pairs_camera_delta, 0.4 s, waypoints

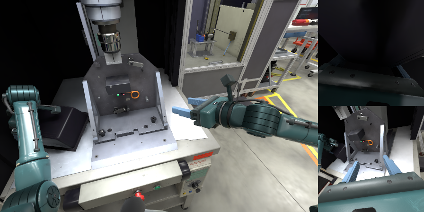R 81 -2 466, -67 -16 73, 72 -37 58, 70. L -520 72 569, -56 50 67, 5 82 -57, 107. Base. Head -9 40. Camera 564, 0 -77 -64

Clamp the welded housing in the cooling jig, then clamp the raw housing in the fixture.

R: position x=+0 y=+0 z=+0 | L: position x=+12 y=+3 z=-62 rotation rx=+24.2 ry=-4.9 rz=+4.9 grip=-17 | base forward=+0 left=+0 turn_left=+0.0
